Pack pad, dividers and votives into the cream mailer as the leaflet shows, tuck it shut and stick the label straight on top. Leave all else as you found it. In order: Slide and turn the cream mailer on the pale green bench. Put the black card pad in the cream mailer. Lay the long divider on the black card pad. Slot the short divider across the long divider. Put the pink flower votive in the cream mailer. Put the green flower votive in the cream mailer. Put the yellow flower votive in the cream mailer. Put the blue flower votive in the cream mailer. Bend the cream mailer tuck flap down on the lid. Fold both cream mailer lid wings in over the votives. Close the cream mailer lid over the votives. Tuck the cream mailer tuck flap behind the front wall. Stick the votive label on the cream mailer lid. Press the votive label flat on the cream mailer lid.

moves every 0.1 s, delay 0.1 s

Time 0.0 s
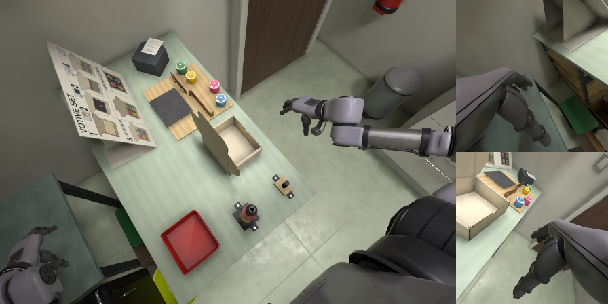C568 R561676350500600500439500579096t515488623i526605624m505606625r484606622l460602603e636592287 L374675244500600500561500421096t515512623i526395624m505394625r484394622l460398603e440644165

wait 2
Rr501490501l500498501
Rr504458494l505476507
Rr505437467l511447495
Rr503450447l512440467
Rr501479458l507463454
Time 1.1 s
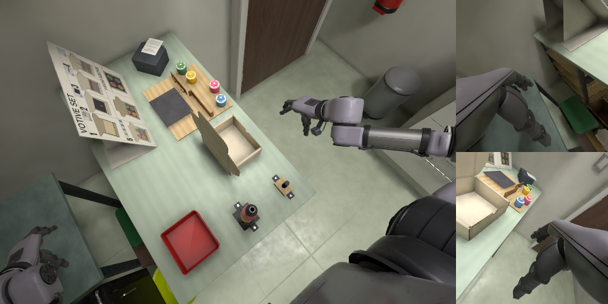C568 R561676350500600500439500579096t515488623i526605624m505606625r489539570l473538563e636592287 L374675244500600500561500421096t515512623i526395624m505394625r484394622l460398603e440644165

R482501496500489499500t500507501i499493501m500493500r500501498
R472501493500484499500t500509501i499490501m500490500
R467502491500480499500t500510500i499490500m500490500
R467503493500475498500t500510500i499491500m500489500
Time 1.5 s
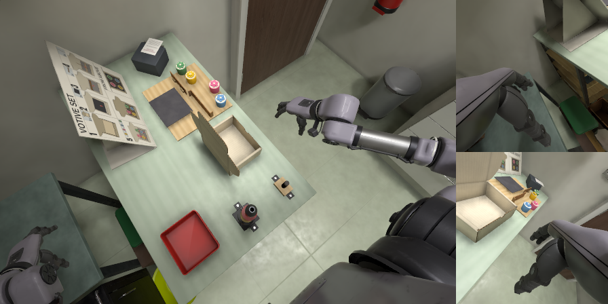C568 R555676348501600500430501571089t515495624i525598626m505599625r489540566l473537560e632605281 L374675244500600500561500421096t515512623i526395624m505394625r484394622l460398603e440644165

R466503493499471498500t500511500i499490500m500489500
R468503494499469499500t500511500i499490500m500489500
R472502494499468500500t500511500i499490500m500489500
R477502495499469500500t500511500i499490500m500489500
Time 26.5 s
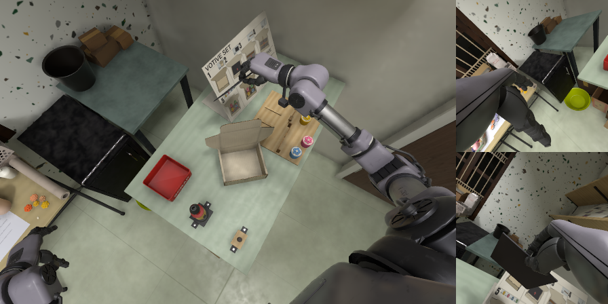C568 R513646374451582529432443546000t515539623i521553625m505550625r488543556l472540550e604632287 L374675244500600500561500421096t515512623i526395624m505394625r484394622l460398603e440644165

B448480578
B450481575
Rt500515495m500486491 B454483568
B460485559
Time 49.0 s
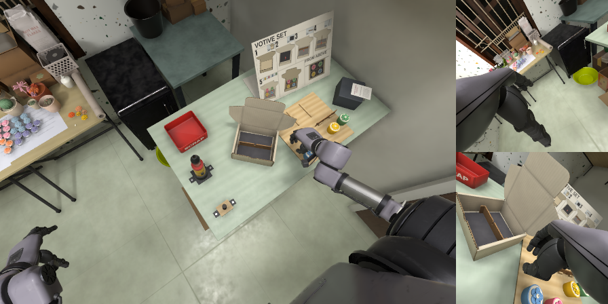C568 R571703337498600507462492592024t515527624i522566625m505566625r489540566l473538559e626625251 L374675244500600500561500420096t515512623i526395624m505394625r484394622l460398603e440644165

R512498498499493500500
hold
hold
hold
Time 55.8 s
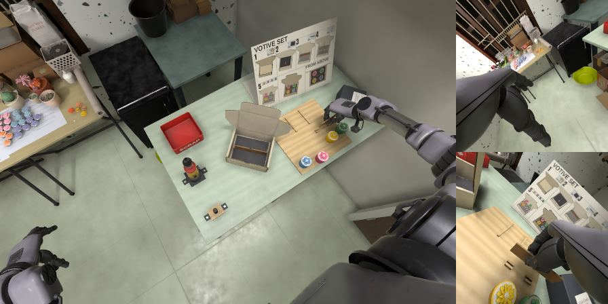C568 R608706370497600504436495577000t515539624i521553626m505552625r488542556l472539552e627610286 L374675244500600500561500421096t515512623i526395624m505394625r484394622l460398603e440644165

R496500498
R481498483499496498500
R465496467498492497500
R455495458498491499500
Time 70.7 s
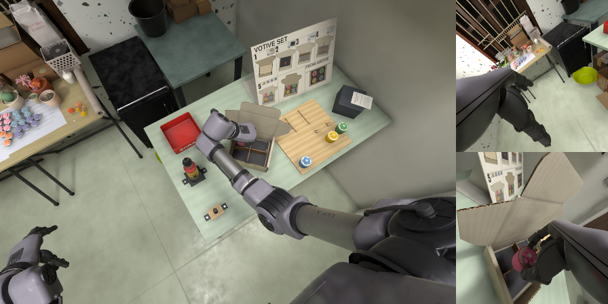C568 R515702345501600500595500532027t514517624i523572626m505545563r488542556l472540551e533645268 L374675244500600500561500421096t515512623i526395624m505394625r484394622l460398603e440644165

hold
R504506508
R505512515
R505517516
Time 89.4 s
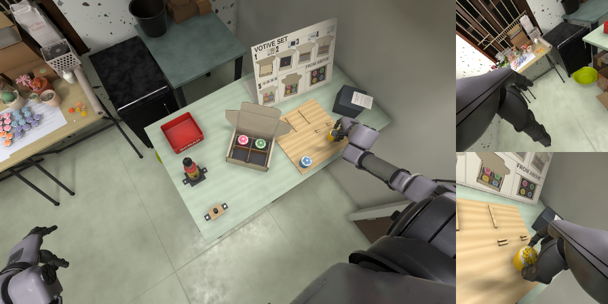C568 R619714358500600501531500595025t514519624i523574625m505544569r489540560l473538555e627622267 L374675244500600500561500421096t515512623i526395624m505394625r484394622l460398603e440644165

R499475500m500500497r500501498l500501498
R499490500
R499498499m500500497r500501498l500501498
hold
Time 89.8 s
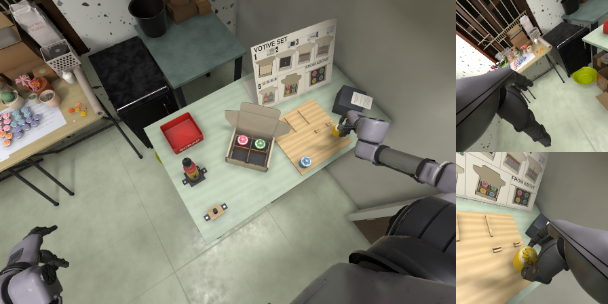C568 R619703358500600500531500595025t514518624i523574626m505544565r488541558l473538553e635608270 L374675244500600500561500421096t515512623i526395624m505394625r484394622l460398603e440644165

hold
R486492486500490500500m500501499r500502499l500501499
R469486472499480501500
R457490465498479501500
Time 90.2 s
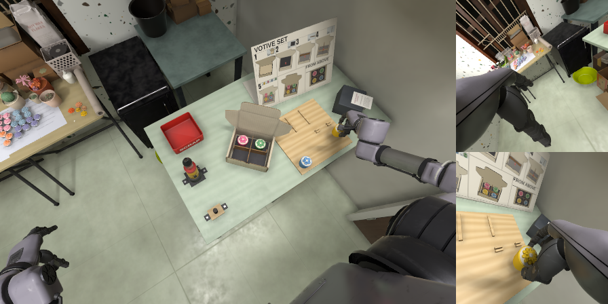C568 R617702356500600501526500597026t514518624i523574626m505544563r488542556l472539552e637605271 L374675244500600500561500421096t515512623i526395624m505394625r484394622l460398603e440644165

R450498466498483500500
R445502467499486500500
R445502470500488500500
R445500475500490500500
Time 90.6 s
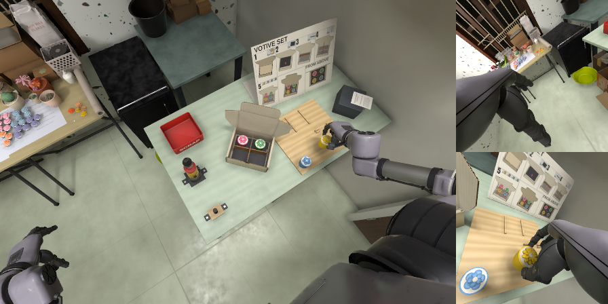C568 R597700341500600499500501600026t514518624i523574626m505545563r488543555l472540551e639604265 L374675244500600500561500421096t515512623i526395624m505394625r484394622l460398603e440644165

R443499479500491500500
R440498483499491501500t504518497
R439497487499490501500
R439497492500490501500
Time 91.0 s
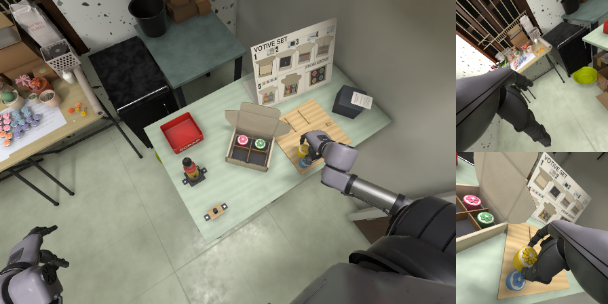C568 R574700332500600499487501599026t514519624i523574626m505545563r488543555l472540551e627624249 L374675244500600500561500421096t515512623i526395624m505394625r484394622l460398603e440644165

R440497497500490501500
R440498502500490501500
R440499507501490501500
R440502510501490500500
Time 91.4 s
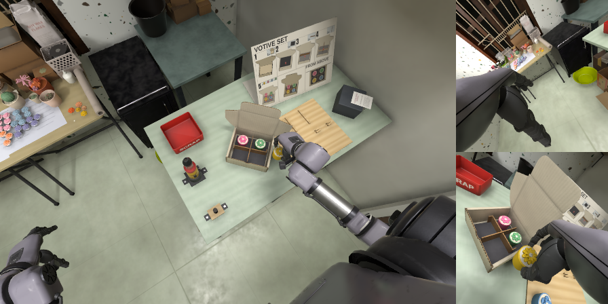C568 R551699330499600499474501597026t515519624i523574626m505545563r488543555l472540551e601643240 L374675244500600500561500421096t515512623i526395624m505394625r484394622l460398603e440644165

R441503512501491500500
R442505513501491500500
R447506512501492500500
R465505508500495500500
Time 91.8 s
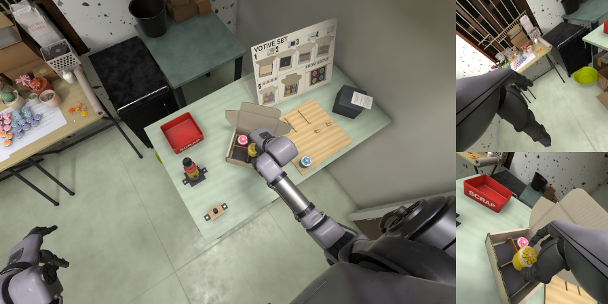C568 R523700334499600500460500592026t515519624i523574626m505545563r488543555l472540551e573652242 L374675244500600500561500421096t515512623i526395624m505394625r484394622l460398603e440644165

R485502504500498500500
R499500501
hold
hold
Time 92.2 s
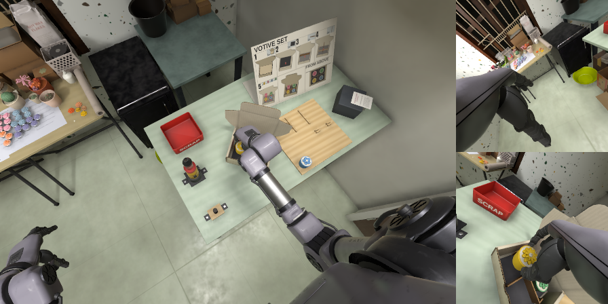C568 R514701337500600500456500590026t515519624i523574626m505545563r488543555l472540551e564653244 L374675244500600500561500421096t515512623i526395624m505394625r484394622l460398603e440644165

hold
R502511500
R502523500
R502530500500500499500
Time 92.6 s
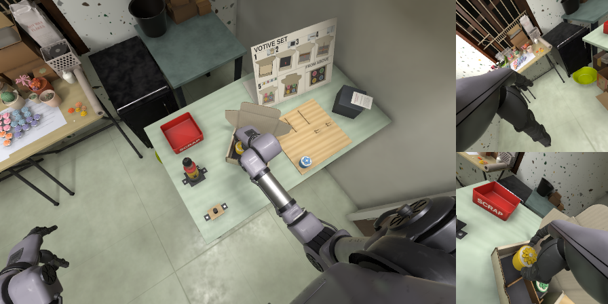C568 R514703337499600500456499590026t515519624i523574626m505545563r488543555l472540551e564653244 L374675244500600500561500421096t515512623i526395624m505394625r484394622l460398603e440644165

R501529500
R500526500
R500523500
R500519500
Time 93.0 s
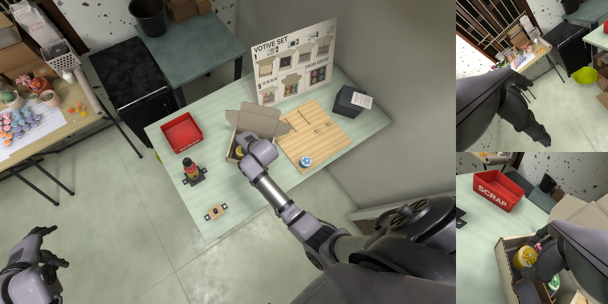C568 R515715337500600500456500590026t515519624i523574626m505545563r488543555l472540551e564653245 L374675244500600500561500421096t515512623i526395624m505394625r484394622l460398603e440644165

R500514500t502513498i499487497
R500508500t501504499i500496499
Rt500499500i500501500
hold
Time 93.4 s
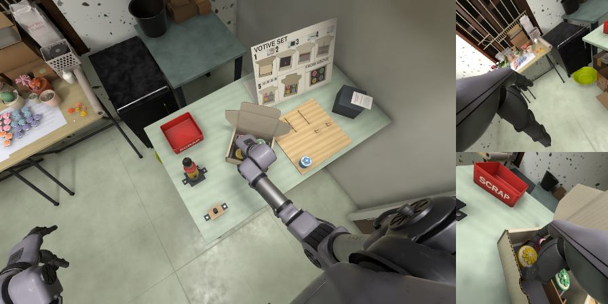C568 R515721337500600500456500590027t515518624i523575626m505545563r488543555l472540551e563653246 L374675244500600500561500421096t515512623i526395624m505394625r484394622l460398603e440644165

Ri500501500
Rt500499500i500501500
Rt500498500i500503500
Rt500497500
Rm500500501
Rt500499500m500499505r500498505l500499504
Rm500500506r500499505
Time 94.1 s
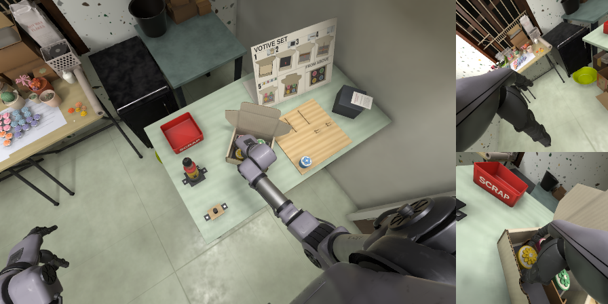C568 R515721337500600500456500590033t515514624i523579626m505545563r488543555l472540551e563653246 L374675244500600500561500421096t515512623i526395624m505394625r484394622l460398603e440644165

Rm500500506r500499505l500499505
Rm500500506r500499505l500499504
Rm500499505r500499505l500499504
Rr500499504
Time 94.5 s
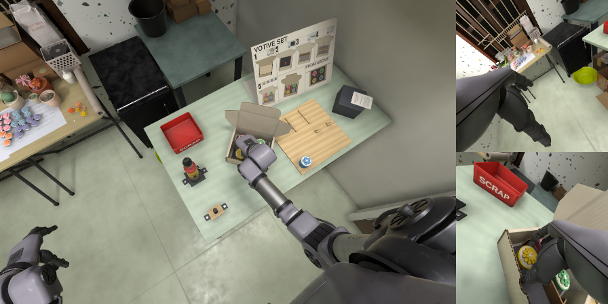C568 R515721337500600500456500590033t515514624i523579626m505544571r489541562l473538557e563653246 L374675244500600500561500421096t515512623i526395624m505394625r484394622l460398603e440644165

R500499500
R500489500
R500478500
R500466500
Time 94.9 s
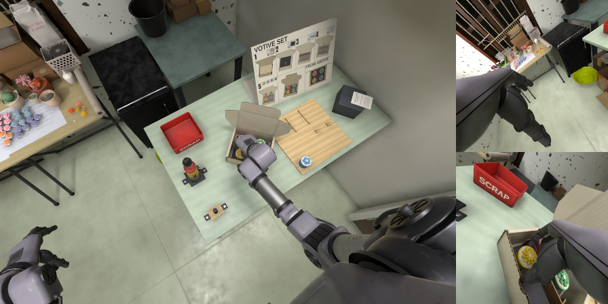C568 R515720337500600500456500590032t515514624i523579626m505543574r489540566l473538559e563653246 L374675244500600500561500421096t515512623i526395624m505394625r484394622l460398603e440644165

R502462500500501500500t500498500i500502500
R511472499500506500500t500495500i500505500
R524488497499511501500
R542499495499514501500i500503500
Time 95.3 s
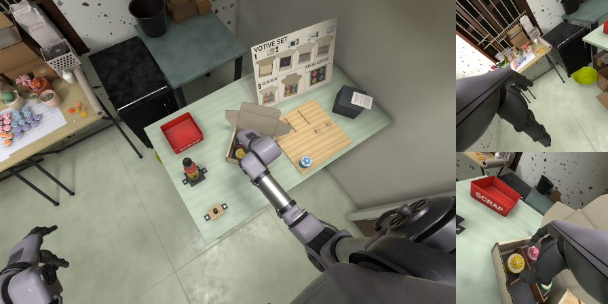C568 R516706337500600501459499591035t515512624i524581626m505543574r489540566l473538559e565653243 L374675244500600500561500421096t515512623i526395624m505394625r484394622l460398603e440644165

R555502493500514500500
R561502490500513500500i500501500
R562501488500512500500
R561501487501510500500
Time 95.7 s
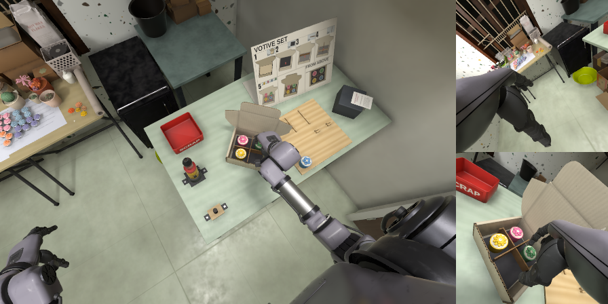C568 R537706334499600500477500597040t515509624i524584626m505543574r489540566l473538559e584650240 L374675244500600500561500421096t515512623i526395624m505394625r484394622l460398603e440644165

R562501486501508500500
R561502487500506499500
R561502491500505499500
R559502496500505499500
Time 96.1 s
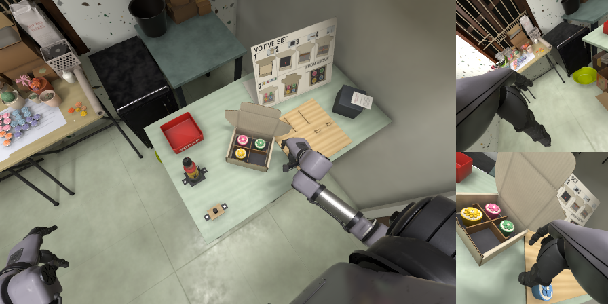C568 R563706328499600501490499599040t515509624i524584626m505543574r489540566l473538559e610638238 L374675244500600500561500420096t515512623i526395624m505394625r484394622l460398603e440644165

R556501499499505499500
R536501500
R516500500
hold
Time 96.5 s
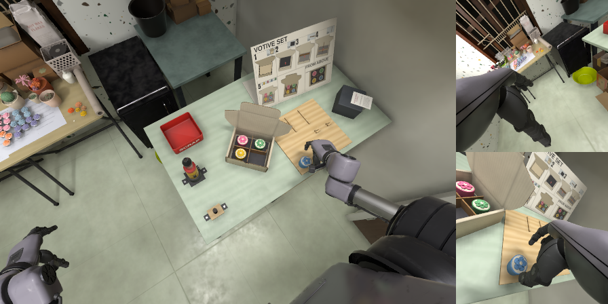C568 R583706327500600500495500600040t515509624i524584626m505543574r489540566l473538559e629621245 L374675244500600500561500421096t515512623i526395624m505394625r484394622l460398603e440644165

hold
hold
R501511500500501500500
R502522500
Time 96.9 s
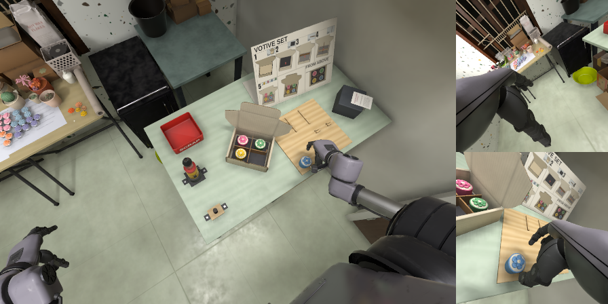C568 R585707327500600500496500600040t515509624i524584626m505543574r489540566l473538559e630620245 L374675244500600500561500421096t515512623i526395624m505394625r484394622l460398603e440644165

R501525500
R500522500
R500520500
R500518500
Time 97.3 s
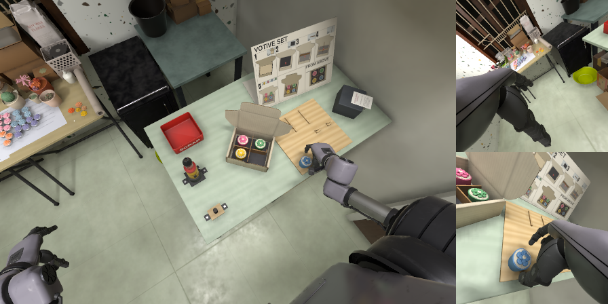C568 R586716327500600500496500600040t515509624i524584626m505543574r489540566l473538559e624628242 L374675244500600500561500421096t515512623i526395624m505394625r484394622l460398603e440644165

R500511500
hold
R501500500
Rt501501500i500498500
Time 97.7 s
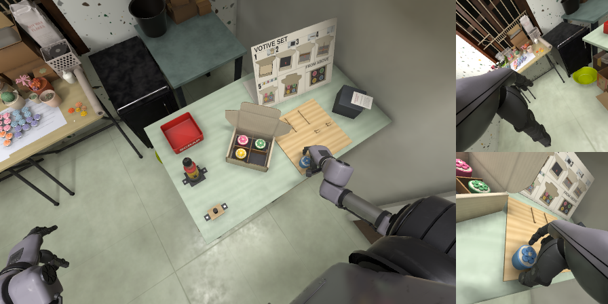C568 R585720327500600500496500600040t515509624i524584626m505543574r489540566l473538559e620631241 L374675244500600500561500421096t515512623i526395624m505394625r484394622l460398603e440644165

Rt500504500i499495500
Rt500508500i499492500
Rt500510500i499490500
Rt500509500i499495500
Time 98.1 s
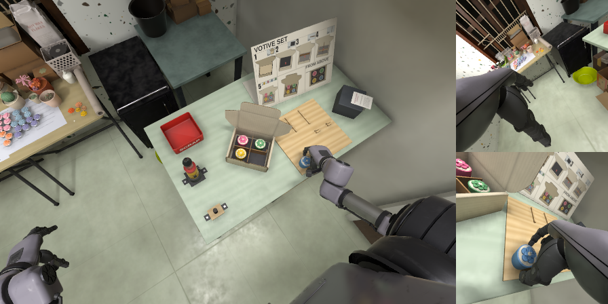C568 R586720327500600500496500600034t515512624i523579626m505543574r489540566l473538559e620631241 L374675244500600500561500421096t515512623i526395624m505394625r484394622l460398603e440644165

Rt500506500i499495500
Rt501500500i500495499
Rt501506499i499488498m500500498r500500498l500500498
Rt502513497i499483496m500500497r500500497
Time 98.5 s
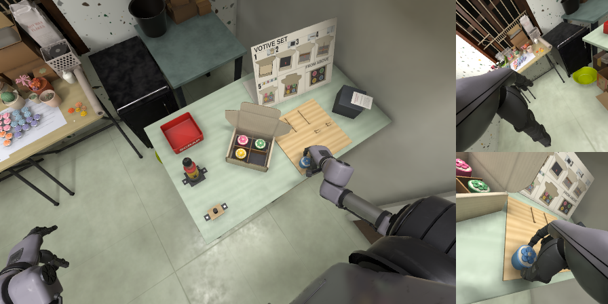C568 R586720327500600500496500600027t515517625i523575626m505543574r489540566l473538559e620631241 L374675244500600500561500421096t515512623i526395624m505394625r484394622l460398603e440644165

Rt501516497m500500497r500500497l500500497
R500497500t502519497i499483496m500500497r500500497
R500483500m500500497r500500497l500500498
R501468500m500500497r500500497l500500498
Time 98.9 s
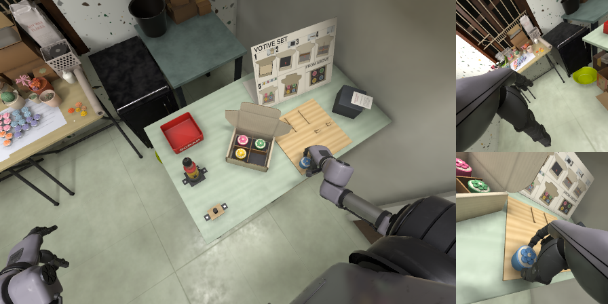C568 R586720327500600500496500600026t514517624i523572625m505543570r489540562l473538556e620631241 L374675244500600500561500421096t515512623i526395624m505394625r484394622l460398603e440644165

R501459501i499482496m500500497r500500497l500500498
R500461501
R499476500m500500497r500501497l500501498
R499490500
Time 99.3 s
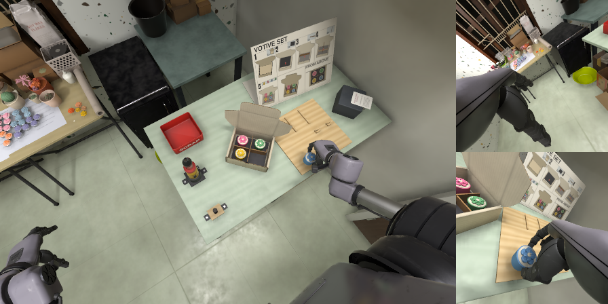C568 R586706327500600500496500600025t514518624i523573626m505543567r489540559l473538554e631619246 L374675244500600500561500421096t515512623i526395624m505394625r484394622l460398603e440644165

R499498499
Rm500501498r500502499l500501498
hold
hold
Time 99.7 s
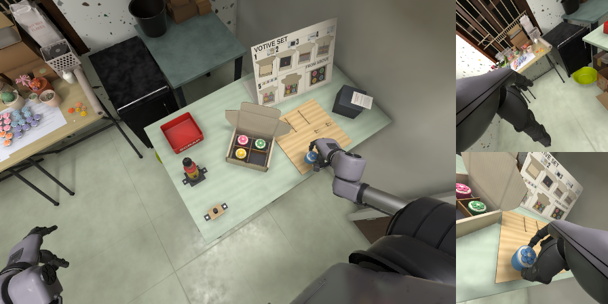C568 R586703327500600500496500600026t514518624i523573626m505544564r488542556l473539552e633616247 L374675244500600500561500421096t515512623i526395624m505394625r484394622l460398603e440644165

R475498503500495500500
R449495505500490499500
R433492505500487499500
R434490505500484499500
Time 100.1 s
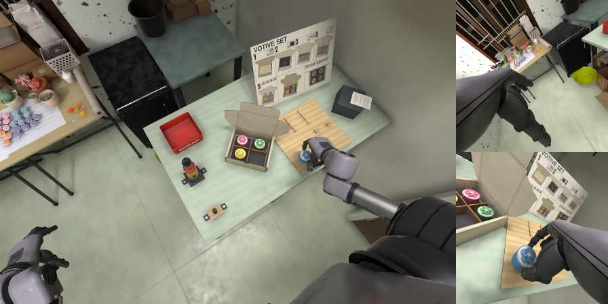C568 R576702328501600500490500599026t514518624i523572626m505544563r488543556l472539551e626625244 L374675244500600500561500421096t515512623i526395624m505394625r484394622l460398603e440644165

R437493505499482499500
R436498506499481499500
R437503507499482501500
R445506508500485502500
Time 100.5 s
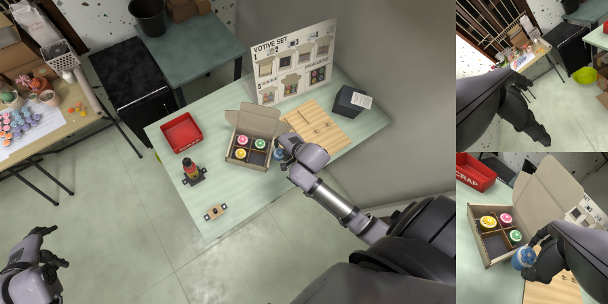C568 R549700330502600500466501594026t514518624i523572626m505544563r488543556l472539551e602643240 L374675244500600500561500421096t515512623i526395624m505394625r484394622l460398603e440644165

R466505506501491502500
R485502502
hold
hold
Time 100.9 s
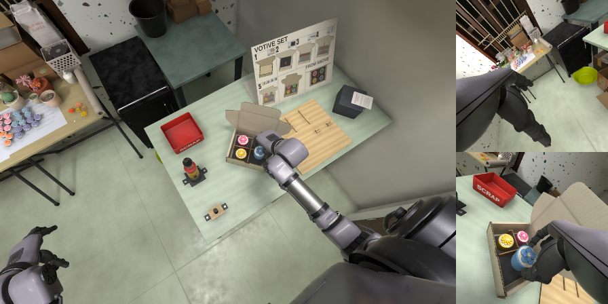C568 R533702332500600501453500588026t514518624i523572626m505544563r488543556l472539551e586649241 L374675244500600500561500421096t515512623i526395624m505394625r484394622l460398603e440644165

R501500501
hold
Rt504518496m500501500l500501500
hold
